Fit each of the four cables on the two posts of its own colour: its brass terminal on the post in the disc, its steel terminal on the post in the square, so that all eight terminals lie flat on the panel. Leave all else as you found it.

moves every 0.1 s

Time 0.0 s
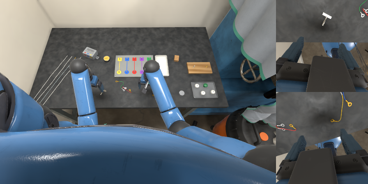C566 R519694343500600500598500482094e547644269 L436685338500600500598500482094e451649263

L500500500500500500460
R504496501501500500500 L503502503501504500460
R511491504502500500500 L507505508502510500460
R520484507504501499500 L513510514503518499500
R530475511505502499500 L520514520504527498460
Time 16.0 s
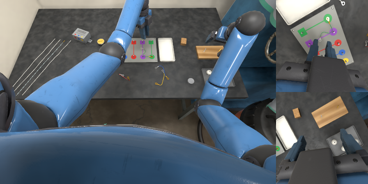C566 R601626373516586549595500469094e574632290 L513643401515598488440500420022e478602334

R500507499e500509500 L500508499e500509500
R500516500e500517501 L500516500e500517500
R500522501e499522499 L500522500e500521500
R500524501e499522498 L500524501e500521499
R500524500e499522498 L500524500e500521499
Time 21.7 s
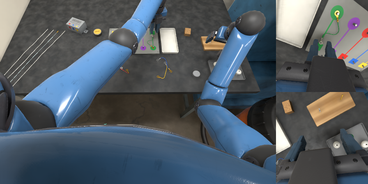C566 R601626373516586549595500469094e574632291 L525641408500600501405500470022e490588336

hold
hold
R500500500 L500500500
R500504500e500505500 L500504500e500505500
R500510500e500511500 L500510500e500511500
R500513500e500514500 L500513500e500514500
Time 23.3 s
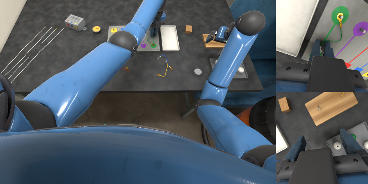C566 R601626373516586549595500469094e574632291 L525646408500600501405500470014e490590335

L500500500501500500486
hold
hold
hold
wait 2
L493499503
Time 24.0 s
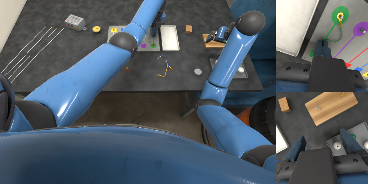C566 R601626373516586549595500469094e574632291 L525646408500600502405500470003e489590335

L486498506
L483498507499501500500
L484498506498503501500
L492493503498504501500
L502488500500504501500
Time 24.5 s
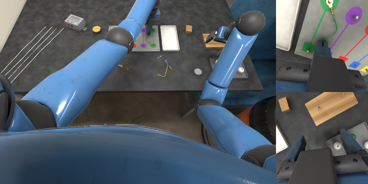C566 R601626373516586549595500469094e574632290 L518645411499600500404499473003e486587337

L511490500503503500500
L517495502506501498500
L518499503507500497500
L515500502506500497500
L509500501
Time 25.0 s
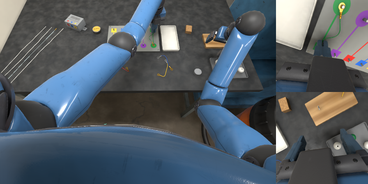C566 R601626373516586549595500469094e574632290 L526642411502600509403504476003e489591335

hold
hold
hold
L499500502502500502500
L499502503503500503500
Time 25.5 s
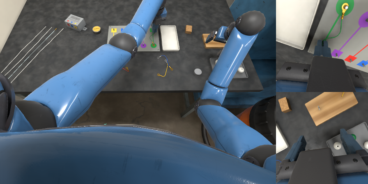C566 R601626373516586549595500469094e574632290 L526642412501599511403504476003e490591334

L499504502501499503500
L499506501500499501500
L500507500498500499500
L500507500497500499533
L500504500498500499500
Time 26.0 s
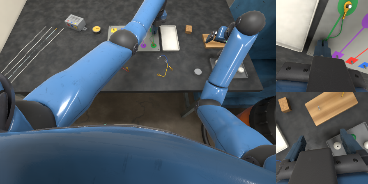C566 R601626373516586549595500469094e574632290 L526646412500600509403502476003e490588336

hold
hold
hold
hold
hold
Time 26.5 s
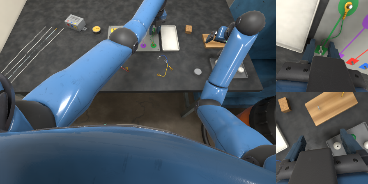C566 R601626373516586549595500469094e574632291 L526646413500600509403502476036e490587336

hold
hold
hold
L499492501
L498484503503499502484
L497483512514494505500
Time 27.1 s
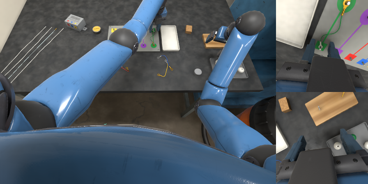C566 R601626373516586549595500469094e574632290 L526642414498599513404501474036e490587335

L495489519523491508478
L495494517521492508500
L497497512514494506500
L498499506508497504500
hold
